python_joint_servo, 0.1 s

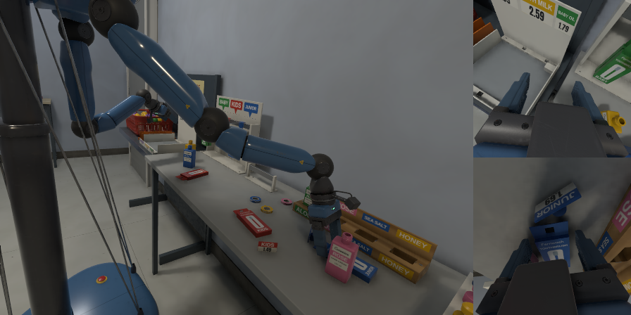R joints 49 42 40 -14 -67 -134, 462 -725 23, 0 -34 -94, 100 0 0, 76. L joints 15 -6 127 0 -66 0, 539 338 200, 79 21 -57, 26 -97 0, 74. Torso joints 718. Base. Camera -146 -933 421, 68 68 -28, 73 -68 10
right.servo_j([0.848, 0.725, 0.702, -0.251, -1.171, -2.346])
right.gripper.move(0.076)
left.servo_j([0.261, -0.100, 2.210, -0.002, -1.151, 0.001])
left.gripper.move(0.074)
torso.move(0.718)
base.move(0.000, 0.000, 0.000)

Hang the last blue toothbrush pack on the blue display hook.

right.servo_j([0.849, 0.734, 0.675, -0.252, -1.152, -2.342])
